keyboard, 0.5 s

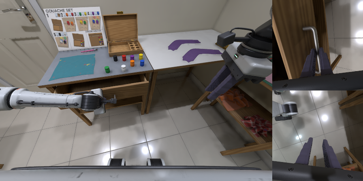R 296 284 228, 0 100 0, 25 0 97, 30. L -212 522 343, -12 82 56, 18 57 -80, 12. Base. Head 0 50. Camera 1166, 0 77 64, 100 0 0

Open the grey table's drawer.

L> d25 s113 k14 l3 x12
